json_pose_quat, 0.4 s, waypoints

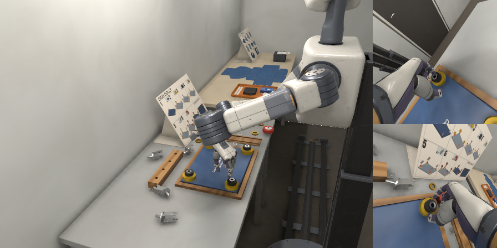R 535 -134 60, 1 0 -100, 77 -64 1, 30, tips 13 16 124, 18 77 125, 6 43 66, -10 42 58, -22 41 53. L 381 156 85, 0 -1 -100, 90 -43 0, 28, tips 15 -17 125, 15 -76 126, 7 -44 74, -10 -40 66, -22 -39 59. Base. Camera 88 1218 847, 35 -83 -44, -93 -37 -4
{"right": {"position": [0.535, -0.134, 0.060], "rotation": [0.002, 0.906, 0.423, 0.002], "gripper": 0.030, "thumb": [0.013, 0.016, 0.124], "index": [0.018, 0.077, 0.125], "middle": [0.006, 0.043, 0.066], "ring": [-0.010, 0.042, 0.058], "little": [-0.022, 0.041, 0.053]}, "left": {"position": [0.381, 0.156, 0.085], "rotation": [0.002, 0.845, 0.534, -0.003], "gripper": 0.028, "thumb": [0.015, -0.017, 0.125], "index": [0.015, -0.076, 0.126], "middle": [0.007, -0.044, 0.074], "ring": [-0.010, -0.040, 0.066], "little": [-0.022, -0.039, 0.059]}, "base": [0.000, 0.000, 0.000]}

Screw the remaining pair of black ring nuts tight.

{"right": {"position": [0.514, -0.134, 0.092], "rotation": [0.002, 0.786, 0.618, 0.004], "gripper": 0.029, "thumb": [0.015, 0.017, 0.124], "index": [0.016, 0.077, 0.125], "middle": [0.006, 0.044, 0.074], "ring": [-0.010, 0.041, 0.064], "little": [-0.022, 0.040, 0.058]}, "left": {"position": [0.415, 0.157, 0.089], "rotation": [0.006, 0.625, 0.781, -0.004], "thumb": [0.015, -0.016, 0.125], "index": [0.015, -0.077, 0.126], "little": [-0.021, -0.039, 0.060]}}
